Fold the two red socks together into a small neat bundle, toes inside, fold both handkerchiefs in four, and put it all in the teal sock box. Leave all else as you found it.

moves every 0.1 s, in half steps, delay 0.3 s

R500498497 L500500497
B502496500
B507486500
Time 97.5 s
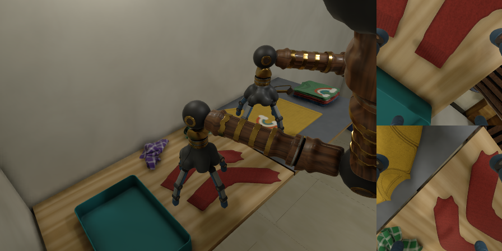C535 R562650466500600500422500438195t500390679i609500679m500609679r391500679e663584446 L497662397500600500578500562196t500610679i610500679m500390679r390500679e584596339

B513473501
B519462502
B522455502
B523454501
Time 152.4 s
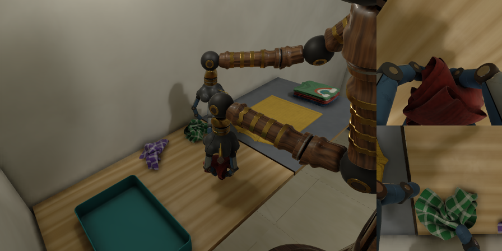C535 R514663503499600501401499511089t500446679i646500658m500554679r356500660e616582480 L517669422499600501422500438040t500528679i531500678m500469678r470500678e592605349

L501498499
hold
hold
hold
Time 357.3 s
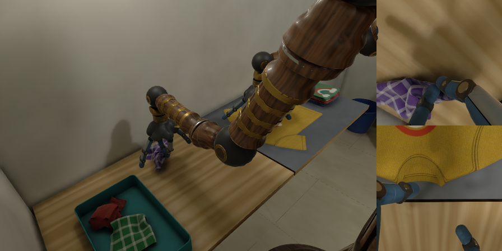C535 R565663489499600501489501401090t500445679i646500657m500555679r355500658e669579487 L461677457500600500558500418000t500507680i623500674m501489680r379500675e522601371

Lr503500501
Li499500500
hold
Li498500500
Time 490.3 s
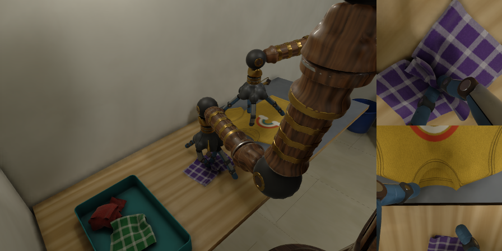C535 R561663499499600501489501401088t500447679i646500657m500554679r354500657e663568498 L507689451500600500426500433000t500509681i643500660m500490681r358500661e543611353

L500494497i492500505
L500490497i492500505r502500501
L500482497i492500505
L500472497i492500505
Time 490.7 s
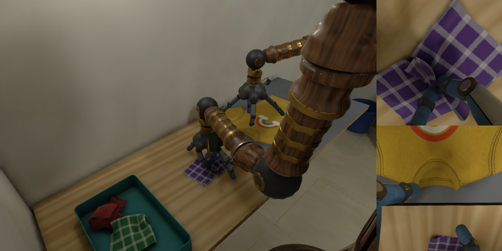C535 R561663499499600501489501401088t500447679i646500657m500554679r354500657e663568498 L507689450500600500426500433000t500509681i633500667m500490681r370500670e543611352

L500466497i491500505r503500502
L500466497i491500504r505500503
L499472499i493500503
L499480499r502500501
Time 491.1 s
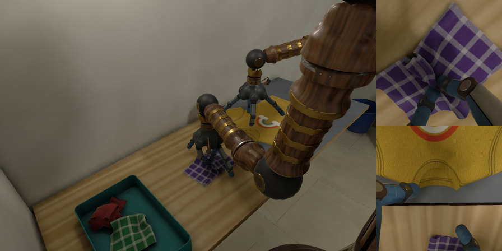C535 R561663499499600501489501401088t500447679i646500657m500554679r354500657e663568498 L507685450500600500426500433000t500509681i624500673m500490681r371500671e544611352

Lr502500501
hold
Lr502500501
L501498499
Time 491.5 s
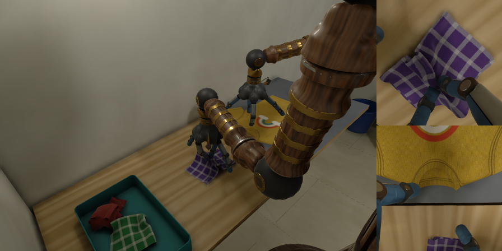C535 R561663499499600501489501401088t500447679i646500657m500554679r354500657e663568498 L507679450500600500426500433000t500509681i616500677m500490681r376500674e544611352

Lr502500501
L500498497
hold
Lr501500500
L500494497
L500486497r502500501
L500474494500502500500r503500501
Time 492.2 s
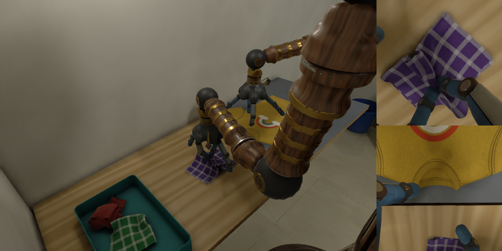C535 R561663499499600501489501401088t500447679i646500657m500554679r354500657e663568498 L507679451500600500426500433000t500509681i616500677m500490681r379500675e544611352

L500460494500504500500
L502452493500504500500
L500448492500504500500r502500501
L500448489503504500500
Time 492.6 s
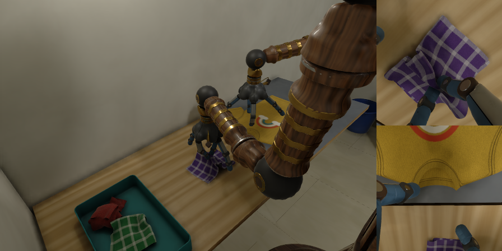C535 R561663499499600501489501401088t500447679i646500657m500554679r354500657e663568498 L507676450500600500426500433000t500509681i616500677m500490681r381500676e544611352

L499448484504504502500
L499450482504504502500
L499454482504504502500
L500464483
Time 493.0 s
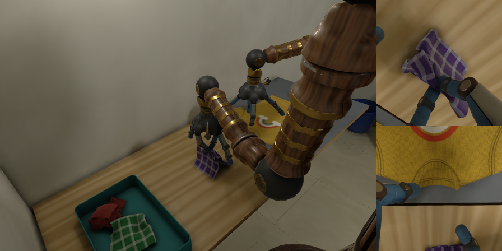C535 R561663499499600501489501401088t500447679i646500657m500554679r354500657e663568498 L508666449499600501424500435000t500509681i615500677m500490681r384500677e544611351

L500476489501502501500
L500488494
hold
L499498499
